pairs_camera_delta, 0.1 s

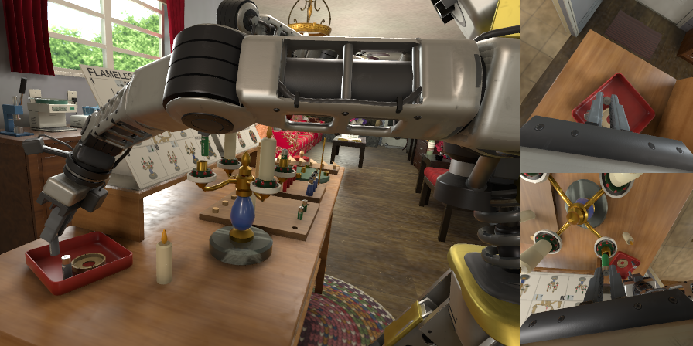R -106 -86 592, -32 92 21, 4 24 -97, 13. L -365 103 539, -56 80 21, 2 -24 97, 13. Base. Camera 340, 7 -97 -24

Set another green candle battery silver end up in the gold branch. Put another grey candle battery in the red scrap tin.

R: position x=-4 y=+3 z=-3 rotation rx=-0.1 ry=-0.1 rz=+0.3 grip=-13 | L: position x=+1 y=-1 z=+0 rotation rx=+0.0 ry=+0.0 rz=+0.0 grip=-13 | base forward=+0 left=+0 turn_left=+0.0
